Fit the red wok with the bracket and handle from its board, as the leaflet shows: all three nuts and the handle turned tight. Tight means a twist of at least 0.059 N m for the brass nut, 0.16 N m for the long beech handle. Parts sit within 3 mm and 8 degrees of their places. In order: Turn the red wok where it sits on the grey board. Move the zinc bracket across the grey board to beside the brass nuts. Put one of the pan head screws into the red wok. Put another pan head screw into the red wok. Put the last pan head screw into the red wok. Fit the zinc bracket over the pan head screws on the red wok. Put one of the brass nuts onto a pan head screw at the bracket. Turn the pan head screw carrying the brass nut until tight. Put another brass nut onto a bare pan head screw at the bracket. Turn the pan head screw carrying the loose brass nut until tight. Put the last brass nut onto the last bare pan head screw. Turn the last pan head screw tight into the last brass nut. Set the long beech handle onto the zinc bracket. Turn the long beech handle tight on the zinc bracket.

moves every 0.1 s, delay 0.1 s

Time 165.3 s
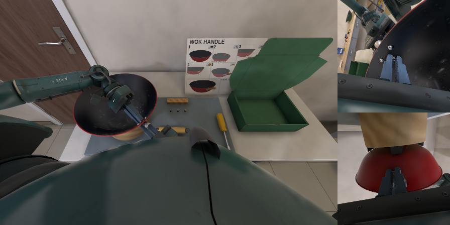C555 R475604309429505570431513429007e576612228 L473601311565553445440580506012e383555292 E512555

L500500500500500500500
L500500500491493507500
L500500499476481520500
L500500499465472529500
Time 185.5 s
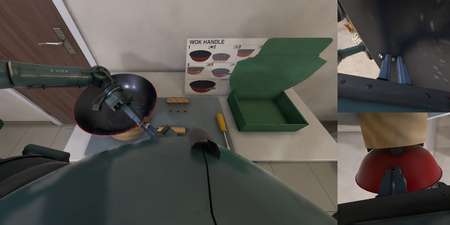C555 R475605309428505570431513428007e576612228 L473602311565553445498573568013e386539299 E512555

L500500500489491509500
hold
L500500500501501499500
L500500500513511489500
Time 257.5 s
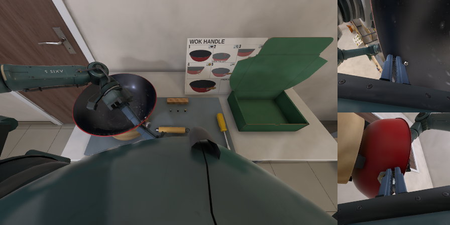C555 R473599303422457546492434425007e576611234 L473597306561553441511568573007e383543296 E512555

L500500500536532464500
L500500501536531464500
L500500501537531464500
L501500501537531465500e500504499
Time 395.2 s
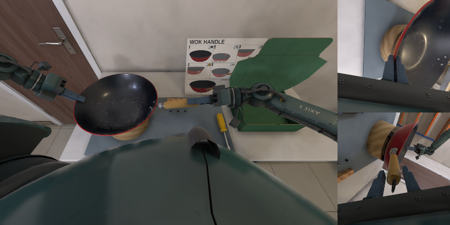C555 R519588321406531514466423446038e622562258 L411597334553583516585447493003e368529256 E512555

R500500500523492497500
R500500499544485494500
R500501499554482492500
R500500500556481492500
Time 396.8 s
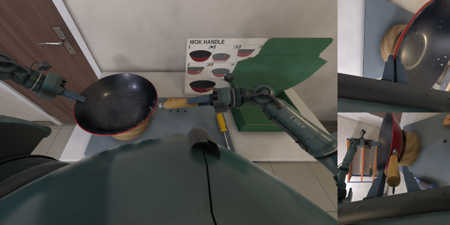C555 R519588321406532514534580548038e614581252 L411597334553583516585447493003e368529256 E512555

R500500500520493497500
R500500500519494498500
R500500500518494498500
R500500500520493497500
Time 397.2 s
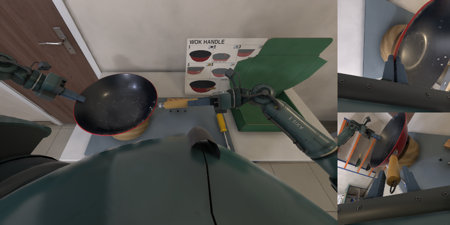C555 R519588321406531514531560574038e612583251 L411597334553583516585447493003e368529256 E512555

R500500501534489495500
R500500500548484493500
R500500499554482492500
R500500500556481492500
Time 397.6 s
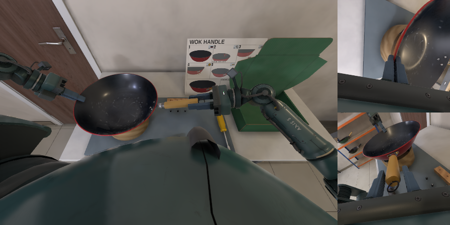C555 R519587321406532515518507598038e611586251 L411597334553583516585447493003e368529256 E512555

R500501500556481492500
R500500500556481492500
R500500500555481492500
R501500501556481492500
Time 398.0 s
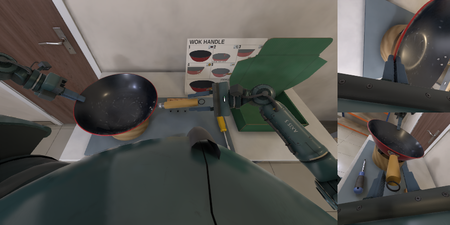C555 R519587321406531515488432572038e608589250 L411597334553583516585447493003e368529256 E512555

R500501500556481492500
R500500500553482493500
R500500500533488495500
R500500500512496498500
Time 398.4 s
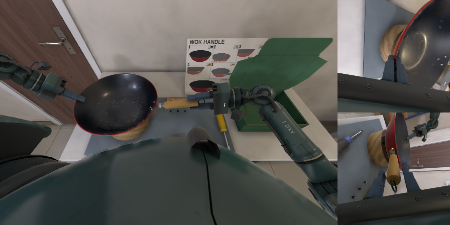C555 R519588321406531514468405499038e605592249 L411597334553583516585447493003e368529256 E512555

hold
hold
R500500500499500500462
hold
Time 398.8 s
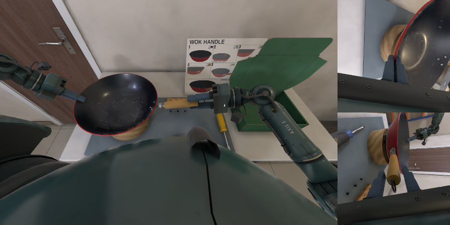C555 R519588321406531514468406495037e604593249 L411597334553583516585447493003e368529256 E512555

R500500500500500500500
hold
R500500500499501500500
R500500500492503501500
R500500500500500500500 L500500500500500500500
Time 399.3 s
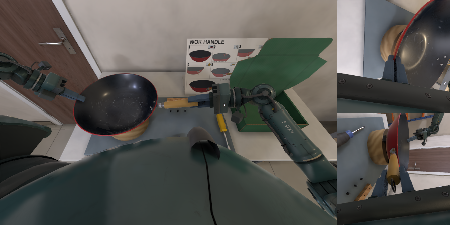C555 R519587321406532514467406495025e605592249 L411597334553583515585447493003e368529256 E512555

hold
hold
hold
hold
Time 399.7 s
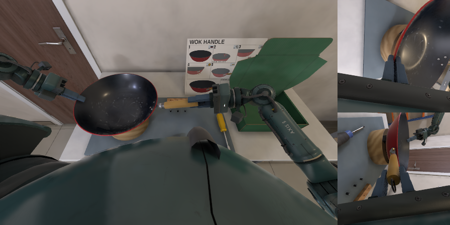C555 R519587321406531514467406494025e604592249 L411597334553583516585447493003e368529256 E512555

R500500500495502501500
R500500500491503501500
R500500500491503501500
hold
hold
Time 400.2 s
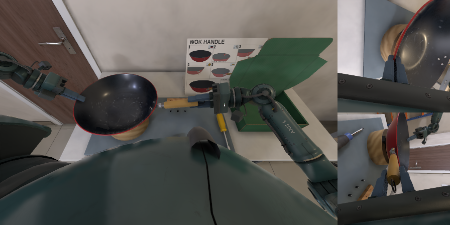C555 R519587321406532514468405500026e605592249 L411597334553583515585447493003e368529257 E512555

R500501500497501500529 L500500500501499500527
hold
hold
L500500500500500500500
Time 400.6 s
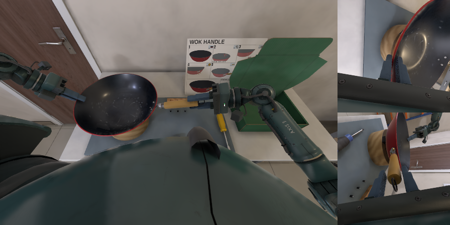C555 R519588321406532514468405502039e605592249 L411597334553583516585447493015e368529256 E512555

hold
hold
R501500500496501501500 L499498500
R503500500479507503500 L492487498
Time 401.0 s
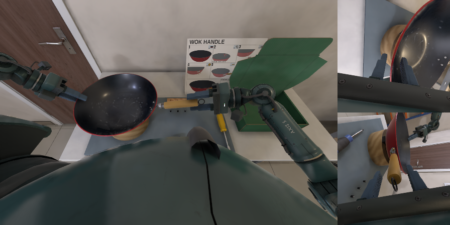C555 R519588321406532514468405503055e605592249 L411597334553583516585447493030e368529256 E512555

R504500500461513505500 L484474496
R505499499452516507500 L483467495
R505498499450517507500 L486466496
R505498499450517507500 L488466497
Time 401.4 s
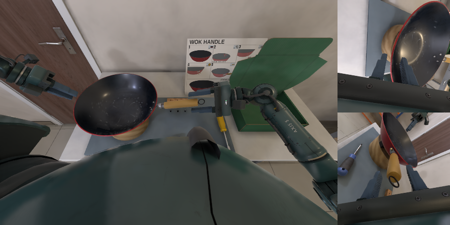C555 R520587321406532514479417551055e607590249 L406588333553583516585447493030e368526252 E512555

R505498499450517507500 L490468497
R505498499450517507500 L494479498
R505495500454516506500
R505477500470510504500
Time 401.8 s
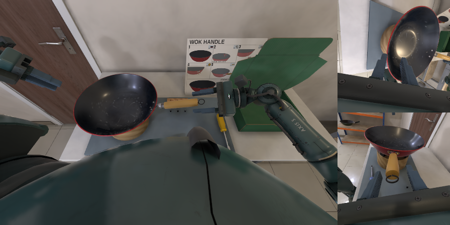C555 R522587320406532514505474596055e611586249 L402575331553583516585447493030e368524249 E512555

R506456500
R507446500
R506449499500500500500
R503467500
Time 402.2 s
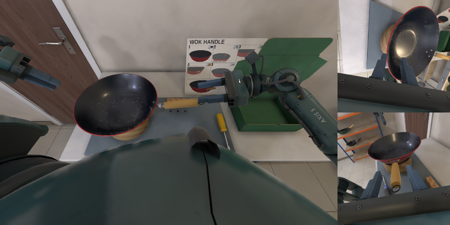C555 R525571320406532514515500599055e615579252 L402575331553583516585447493030e368524249 E512555

R501489500
hold
hold
hold
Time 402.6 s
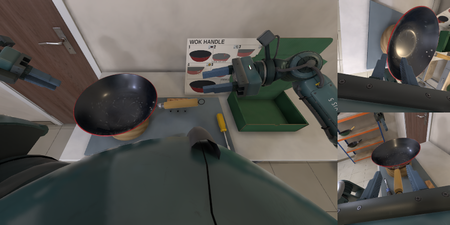C555 R526563320406532514515501599055e616576255 L402575331553583516585447493030e368524249 E512555

hold
hold
hold
hold
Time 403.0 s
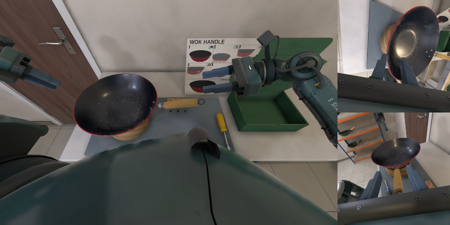C555 R526563320406532514515500599055e616576255 L402575331553583516585447493030e368524249 E512555

hold
hold
hold
hold
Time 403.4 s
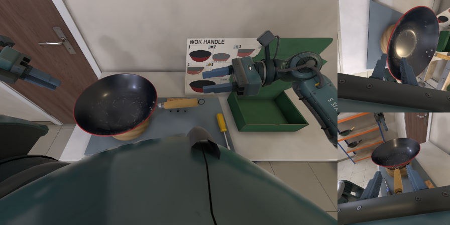C555 R526563320406532514515500599055e616576255 L402575331553583516585447493030e368524249 E512555

done
